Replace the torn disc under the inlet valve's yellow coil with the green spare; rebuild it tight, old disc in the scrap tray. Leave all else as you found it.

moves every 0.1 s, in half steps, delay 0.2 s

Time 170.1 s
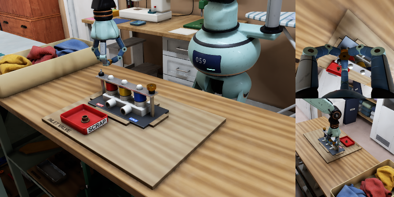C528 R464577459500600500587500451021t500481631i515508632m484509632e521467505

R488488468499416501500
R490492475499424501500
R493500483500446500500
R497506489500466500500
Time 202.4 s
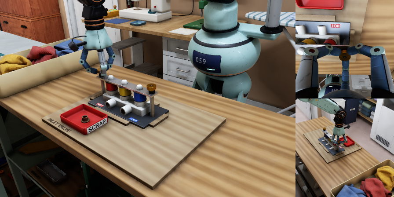C528 R459582449500600500456500590019t500482631i516506631m485510631e517477498

R503500503
hold
R500500500
hold
hold
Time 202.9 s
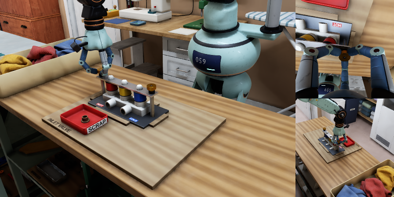C528 R459582449500600501451500587019t500483631i515507631m484510631e517477498

hold
R503500503t500509495i486495491m513490491
Rt500503499i495499498m504497498
R504500501t500499500i501501500m499500500
Rt500497500i502502500m497501500
R503500503t500495499i504503499m496502500
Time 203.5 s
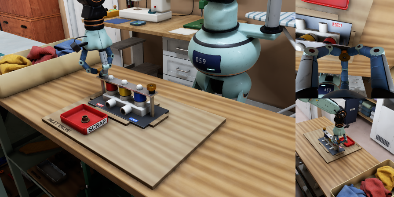C528 R459582449500600500451500587020t500482632i516507632m483510632e517477498

Rt500494500i505505500m495503500
Rt500495501i505505500m497502501
R500498500t500498501i503503501
R501482499500498500500i501501501
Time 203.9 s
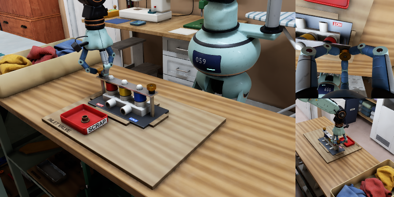C528 R460582449500600501451500587031t500476631i520511632m479512632e517477498

R504464496500494500500t500499500m499500500
R519458485500476500500
R537462468500452500500
R557474452500428500500
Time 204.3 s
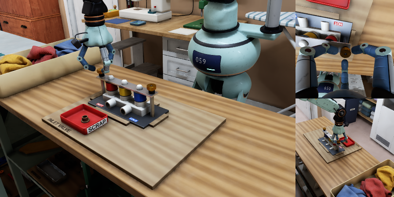C528 R461577448500600500447500585035t500475632i523513633m478513633e519474499

R572486441500410500500
R576492436500404500500
R577494435500402500500
R576498436501402499500
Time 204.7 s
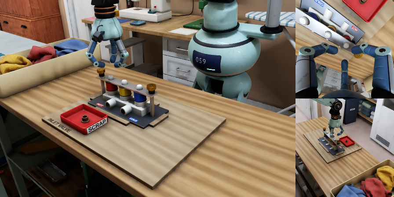C528 R471572439500600500414499551036t500474632i522513633m477513632e525471496

R576500436500402497500
R576504436500404497500
R570510440499408499500
R556524453500426500500
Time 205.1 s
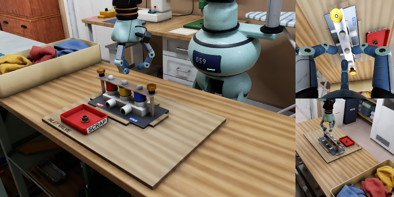C528 R490571424500600501404500471036t500474632i522513633m477513632e534472488

R539536468500448500500
R520540483499474499500
R505536494t500505501i495498500m504498500
R500524500
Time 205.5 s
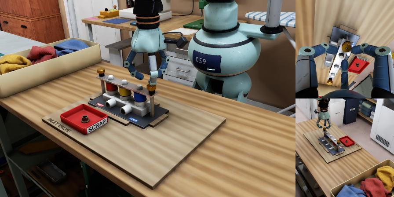C528 R501577415499600501429500429036t500474632i522513633m477513632e537475483

R499508501t500505500i495497500m504498500
Rt500504500i495497500m504498500
Ri496497500m504498500
Rt500503500i500500499m501500500
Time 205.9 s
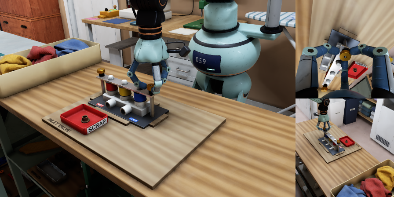C528 R501581415500600500430500429026t500479633i518510633m481511632e536477482

Rt500504500i500500499m499500500
Rt500504500
Rt500501498i495497497m505497497
Rt500506495i487493492m513493492
Rt500509492i483491488m517491488
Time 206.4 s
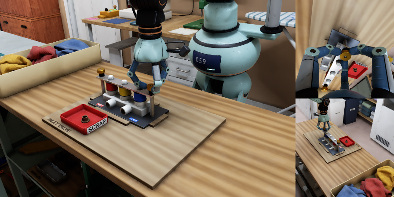C528 R502581415500600500430500429023t500483633i517510633m481511633e536477483

Ri484492489m516492489
Rt500509494
Rm516492490
Rt500509494m516492489
R500498500500504500500t500510494i484492489m517491489
R500498500500522500500i483492488m517491488
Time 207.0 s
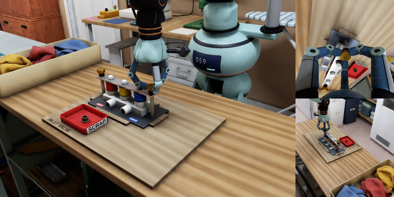C528 R501581415500600500430500429019t500484631i516508632m483509632e536477482

R500498500500542500500t500510493
R500498500500552500500t500511493i482493488
R500498500500554500500t500512492i479493486m518488486
R500498500500554500500i478495485m518486485
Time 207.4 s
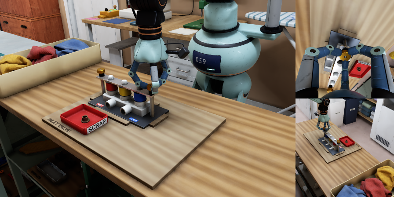C528 R501581415500600500416500445019t500484631i517506632m485511632e536477482

R500498500500552500500t500512492m516484485
R500498500500540500500i477499485m515482485
R500498500500528500500
R500498500500520500500i476500485m514481485
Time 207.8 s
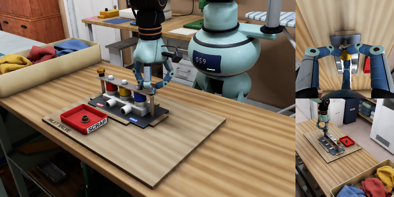C528 R501582415500600500402500480019t500485631i517503631m487514631e536477482

R500500500500494500500
hold
hold
Ri476500486m516482485
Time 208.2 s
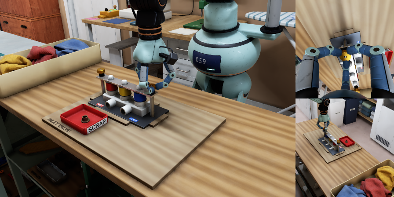C528 R501582414500600500401500484018t500484631i517504631m485512631e536477482

hold
Rt500508495i484498491m512489491
Rt500502499i496499498m503496498
Rt500498500i501500500m499500500
R500500503500500500500t500496500i503502500m497501500
Rt500494500i504504500m495502500
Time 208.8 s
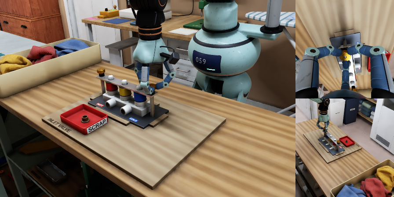C528 R501581414500600500401500484020t500484631i517504632m485513632e536477482

R500500500t500493501i504506500m494501500
Rt500495501i503506500m496500500
R500494500i501505501m498498501
R500478500i499503500
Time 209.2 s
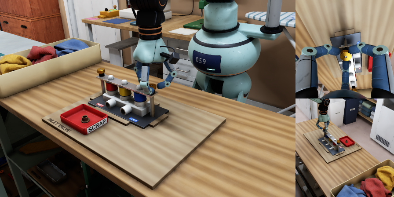C528 R501581415500600500401500484031t500477632i522509632m480514632e536477482

R493464505t500498500i500502500m499499500
R478460518500496500500i500501500
R458464535500492500500
R438474551500490500500
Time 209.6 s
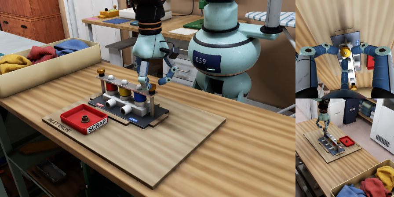C528 R501577415500600500401500484034t500475632i522513632m478513633e537475484

R427486561500490500500
R421494566500488500500
R421496566500486500500
R421498566500486500500
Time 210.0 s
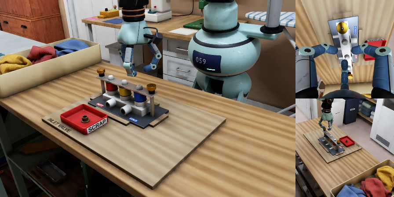C528 R487571427500600500403500476035t500474632i522513632m478513632e531471492

R423502565501488501500
R423506565501488501500
R431514559500490500500
R446528545500492500500
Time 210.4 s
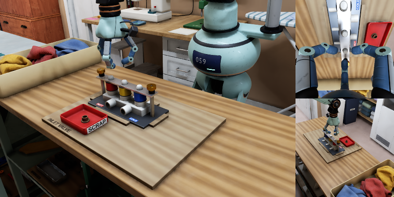C528 R470571441500600500406500466035t500474632i522513632m478513632e523471498

R466538529501494501500
R485540514
R496532502
R500518500
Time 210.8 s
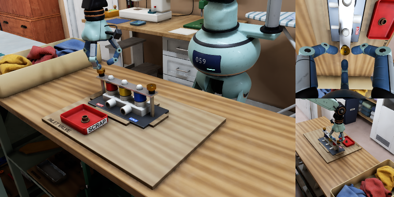C528 R459578449500600500408500461035t500474632i522513632m478513632e518475499

hold
hold
Rt500505500i496498500m504498500
hold
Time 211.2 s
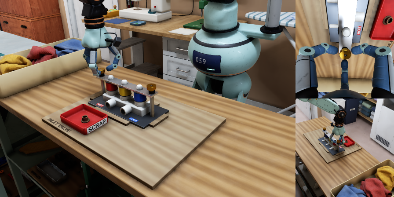C528 R459581450500600500408500461035t500474632i522513632m478513632e517476499

Rt500505500i496498500m504498500
Rt500503500i496497500m504498500
Rt500503500i501500500m504498500
Rm504498500
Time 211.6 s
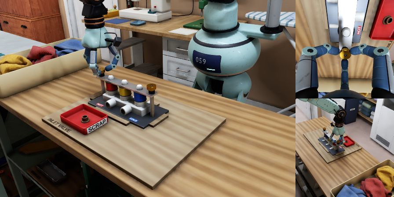C528 R459581450500600500408500461028t500479632i519512633m481511632e517476499

Rt500498500m504498500
Rm504497500
Rt500503498i495497497m504497497
Rt500509495i488493493m510494492
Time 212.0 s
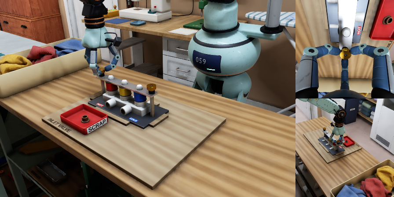C528 R459581450500600500408500461025t500479632i520512633m485509633e517476499

Rt500512493i484491489m514492488
Rt500510495i485492491m513493490
Rt500510495m513492490
Rt500511494i484491489m515491488
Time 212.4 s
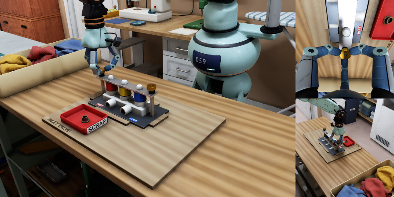C528 R459581450500600500408500461020t500482631i518511632m487508632e517476499

Rt500513492i482489487m517490486
Rt500514491i480489485m518489484
hold
R501500499500506500500
R501500499499528501500
R501498499499546501500
R500498497500554500500
R500500497500552500500
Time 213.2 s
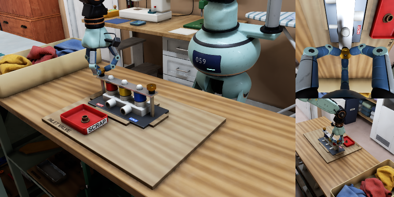C528 R459581450500600500404500473021t500482631i519509632m487509631e517476499

R500500497500538500500i478493485m516486485
R500500497500524500500
R500500500500498500500i476496485m515483485
hold
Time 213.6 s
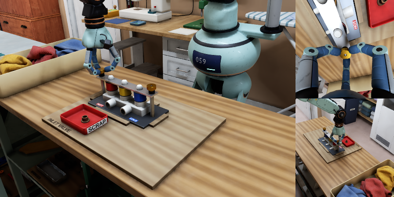C528 R459581450500600500400500504021t500482632i520506632m489512631e517476499

hold
hold
Ri477496485m515483484
Rt500512492i480496487m514485487
Rt500505497i491498496m506493496
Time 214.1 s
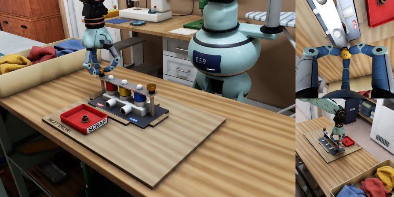C528 R459581450500600501400500501021t500482632i519508632m488511632e517476499

R500500500t500499500i501500500m499500500
R500500500497500500500t500497500i502501500m498501500
Rt500495500i504502500m495503500
R500500500500500500500t500494500i504504500m491503500
Ri504505500m492501500
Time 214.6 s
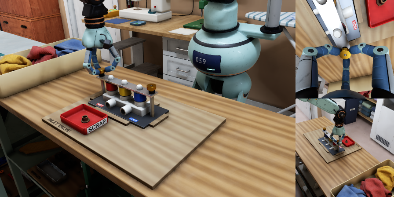C528 R459581450500600499400500501026t500479632i522509632m486512632e517476499

Ri500502501m494500501
R500486500t500500501i498501501
R501466501t500497501i501502501m496501501
R515444513t500491504i509506507m489506507
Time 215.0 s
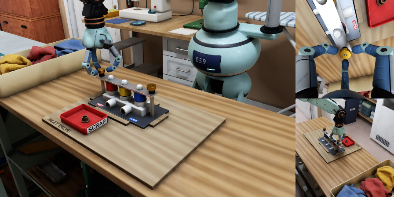C528 R459580450500600500400500501035t500474632i524512633m479513632e518476499

R533430527t500488507i510506507
R546428539
R552436544
R544452537
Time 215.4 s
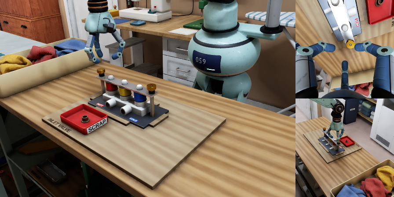C528 R465567455500600499400500501057t500464639i532518639m469519639e525464505

R533468527501502499500m499500500
R518484516
R506494505
hold
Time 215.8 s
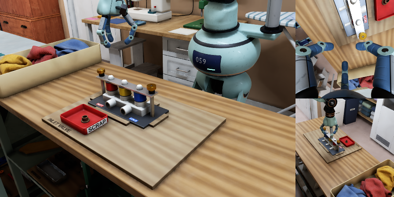C528 R472559461499600499400499502059t500462640i533519640m468519639e531457510

hold
R500500500
hold
hold
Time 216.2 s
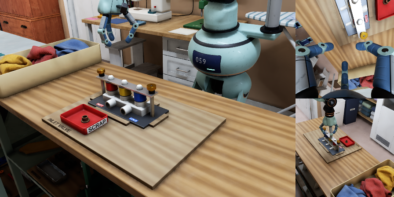C528 R473559461500600500400500502059t500462640i533519640m467519639e532456511

hold
hold
hold
hold
